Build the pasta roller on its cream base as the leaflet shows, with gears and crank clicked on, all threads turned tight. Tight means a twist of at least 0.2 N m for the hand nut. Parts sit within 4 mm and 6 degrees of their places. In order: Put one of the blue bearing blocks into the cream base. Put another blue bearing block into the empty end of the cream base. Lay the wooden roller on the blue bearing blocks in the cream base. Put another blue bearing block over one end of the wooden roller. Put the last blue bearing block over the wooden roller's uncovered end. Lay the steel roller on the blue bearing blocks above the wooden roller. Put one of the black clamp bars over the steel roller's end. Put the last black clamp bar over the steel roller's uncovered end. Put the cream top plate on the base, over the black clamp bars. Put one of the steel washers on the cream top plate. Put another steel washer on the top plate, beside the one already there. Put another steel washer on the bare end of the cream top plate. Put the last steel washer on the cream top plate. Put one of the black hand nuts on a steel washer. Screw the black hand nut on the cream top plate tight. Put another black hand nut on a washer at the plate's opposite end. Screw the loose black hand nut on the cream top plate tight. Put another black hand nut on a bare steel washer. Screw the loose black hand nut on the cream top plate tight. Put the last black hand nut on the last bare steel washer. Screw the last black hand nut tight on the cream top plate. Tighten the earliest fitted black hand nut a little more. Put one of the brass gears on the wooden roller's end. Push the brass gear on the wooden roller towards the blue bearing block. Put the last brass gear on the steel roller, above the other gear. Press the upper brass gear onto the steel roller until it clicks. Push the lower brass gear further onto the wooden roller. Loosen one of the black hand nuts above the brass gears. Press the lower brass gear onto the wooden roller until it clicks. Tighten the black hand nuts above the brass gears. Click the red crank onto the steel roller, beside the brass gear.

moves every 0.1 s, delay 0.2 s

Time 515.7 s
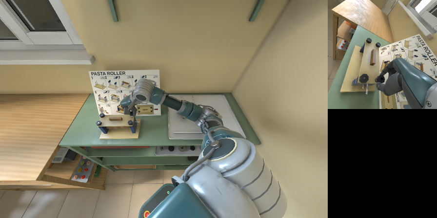C551 R452623341499600503408498540009t515530624i516564625m507545562r490543556l478542551e550608320 E461550

hold
hold
hold
R500502498
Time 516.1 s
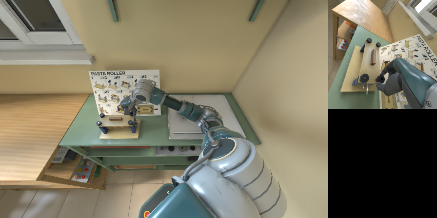C551 R452623341499600503408498540009t515530624i516564625m507545562r490543556l478542551e550608320 E461550

R500503498
R500504499
R500506499
hold
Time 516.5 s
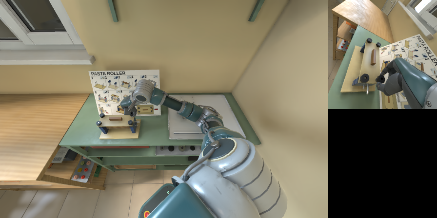C551 R452624341498600503408497540009t515530624i516563625m507545562r490543556l478542551e550609320 E461550

hold
R500505500498500498500
R500505500497503498500
R500506500497518498500
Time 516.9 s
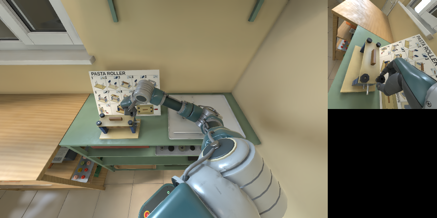C551 R452624342498600503408497540009t515529624i516563625m507545562r490543556l478542551e550609320 E461550

R500505499499534499500
R500504499501541499500
R500504499501543500500t503514496
R501504499501543500500
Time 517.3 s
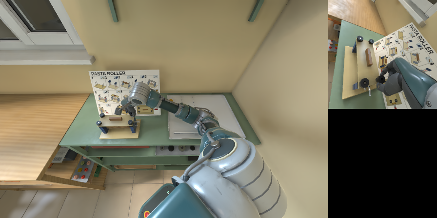C551 R452624342500600500426500567010t514529624i516563624m507545562r490543556l478542551e546611320 E461550

R501503499501540499500t503511497i501491498
R500503499500526499500t500504499i500497499
R500503499500507499500t499500500i500501500
R501501498500480499500t499498500
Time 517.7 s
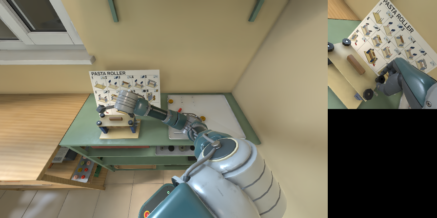C551 R452625342500600500474500597010t516529624i516564625m507545562r490543556l478542551e533617316 E461550

R501500497499456499500t499498500i500501500
R502500498499445500500t499497500i500501500
R501500498499443500500t500496500i501502500
R500500498499443500500
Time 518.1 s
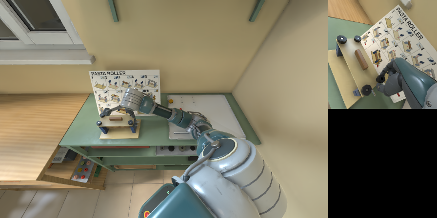C551 R453626342502600500440501580013t514527624i516566625m507545562r490543556l478542551e538615317 E461550

R499499498498443501500
R500498499498443501500i500499499
R500498500498443501500
R500498500498443501500
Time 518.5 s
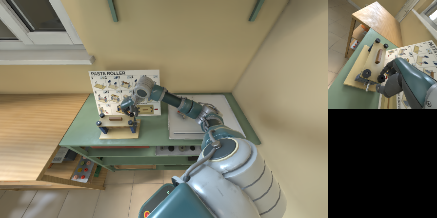C551 R452626341502600500400502509018t514524624i516569625m507545562r490543556l478542551e550606322 E461550

R500498500498443501500t501503500i499503500m500499512r500497510l501497509
R500498500499443500500t501505500i499504501
R500498499499447500500
R500498499499467500500t500504500i499502500r500500503e475486509
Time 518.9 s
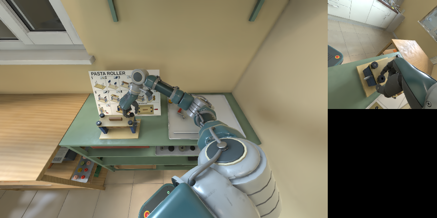C551 R453626341501600500427500432017t515525624i516570624m507543569r490541561l479540555e540601328 E461550

R501499499500491500500t500504500i500501500
R502500499501521500500t500501500i500498500
R500501497502544500500t501504499i501493500m500500499r500500499l500500499
R500501497501555500500t501509497i501488498m500500497r500500497l500500497
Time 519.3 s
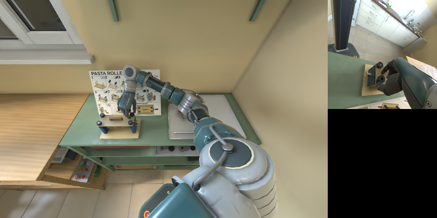C551 R453625341500600500455500411014t515530624i515573625m507544574r490540566l479539560e530596331 E461550

R499500497501557501500t501513496i501486497l501500497
R499500498502556501500m500500497r500500497e534508486
R499499499502555500500m500500497r500500497l501501497
R499499500501554500500m500500497
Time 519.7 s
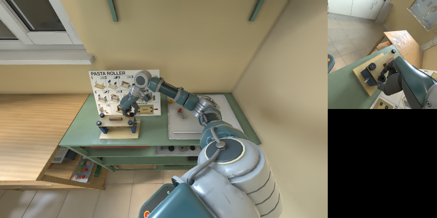C551 R453626341501600500405501470007t515533623i516568625m507544572r490540563l479539557e546600327 E461550

R499499500501554501500m500500497r500500497l500500498
R500499500502556501500m500500497r500500497l500500498e486520491
R500499501502557500500
R500498501502557500500t500508498i501490498m500500497r500501497l500501498e461517496
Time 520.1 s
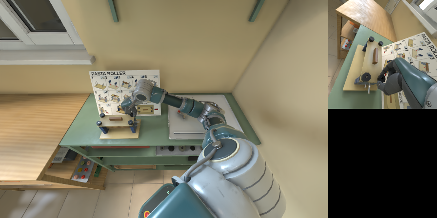C551 R452626341501600499412501547007t516533623i515568625m507544568r490540560l479540554e552604323 E461550

R500497501502556500500t499505499i501494499m500500497
R501497501502538500500t498503499i500496499l500501499
R501498500501516499500i500498500m500501499r499502499
Rt500507498i500497499r499502500
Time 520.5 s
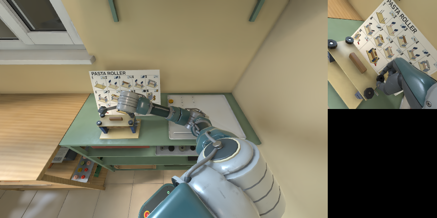C551 R452626341500600499472501596009t516531624i516567625m507544564r490541557l479541552e537612320 E461550

Rt500509498i501496499
hold
R500498499501499500500t500503499i500498500
Rt500499500i499500500r500499500
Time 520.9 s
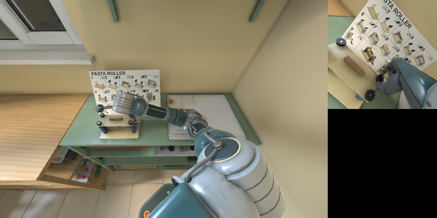C551 R453625341500600499479501598010t516531624i516566625m507545564r490543557l478541552e533613320 E461550

R500498499500484500500t500498500i500501500
R499499498499464500500t500498500i500502500
R501500498499453500500t500498500i500503500e544481508
R501501497499450500500t500498500
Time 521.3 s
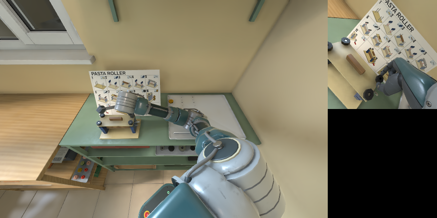C551 R453625342500600500464500593012t516529624i516567625m507545564r490542557l478541552e535612320 E461550

R500500497499450500500t500496500m500499504r500500502l500500502
R499500497499450500500t500496500m500499505
R499499498499450500500i500499500
R500499499498451501500r500500502l500500501
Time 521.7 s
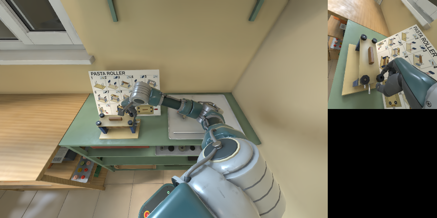C551 R453625341501600500412501547017t516526624i515571625m507544566r490542558l478541553e550604323 E461550

R500499499498451501500
R500499499499451501500r500499501
R499498499499451501500l501499501
R499498499499451500500t500501500m499500506r500499506l501498506
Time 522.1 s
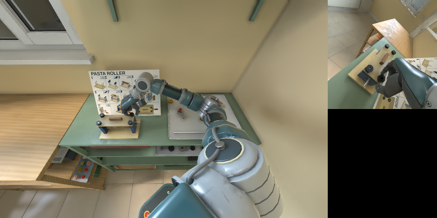C551 R453625341501600501403501477018t515524624i515570625m507544569r490542560l478541554e551598327 E461550

R500498500499451500500t500507500i500494500
R500499500499452500500t500502500i500497500
R500499499500467500500t500505499i500495499m500500501r501500500l501500500
Rt500509498i501491498m500500497r500500497l501500497
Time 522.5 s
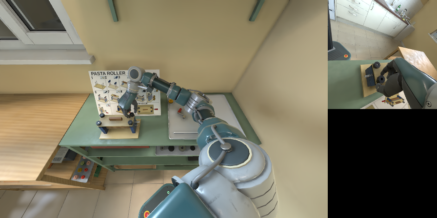C551 R453625341500600500443500418013t516527624i515568625m506544574r490541566l479539559e537595331 E461550

R501500498501516500500t501514496i502487496
R501501498501541500500t501512497m500500497r500500497l501500497
R501500498501554500500i501488497m500500497r500500497l501500497
R500500498501557500500m500500497
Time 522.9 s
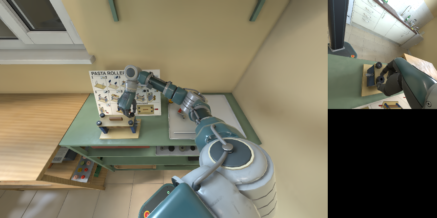C551 R453625341500600500444500417009t514530623i516565625m506544571r490540563l479539557e533595332 E461550

R500501498501557500500t504510498m500500497r500500497l500500498
R500501498501556501500m500500497r500500497l500500498e528507487
R500501499502555501500e515513487
R500501499502554501500m500500497r500501497l500501498
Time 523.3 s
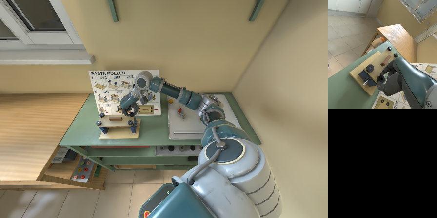C551 R452625341501600500401501484008t514532623i515566625m506544568r490540560l479539554e550597328 E461550

R500500499502555500500
R500500499501557500500
R501500500502558501500m500501498r499501499l500501499
R501499500502558501500
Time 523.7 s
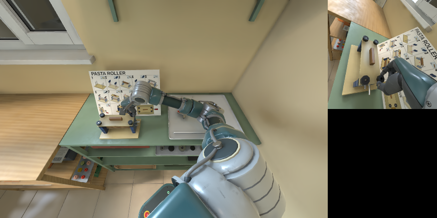C551 R452625341501600500420501559008t516532624i515566625m506544565r491541557l479540552e551603324 E461550

R501498499502543500500t500504499i501494499m500500499
R501499499501520499500t499500500i500501500m500499501r501499500l500499501
R502499499500491499500t499500500i500502500
R501500499500463499500t499499500i500502500
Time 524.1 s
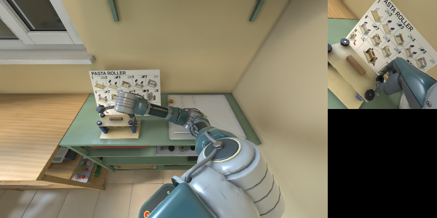C551 R453625341499600500477500597009t518531624i516566625m506544563r490542556l478541551e536612320 E461550

R501501498500447499500t499498500i500502500
R500500498499443499500t499497500i500503500
R498499497498443500500i500503500
R498499497498444501500
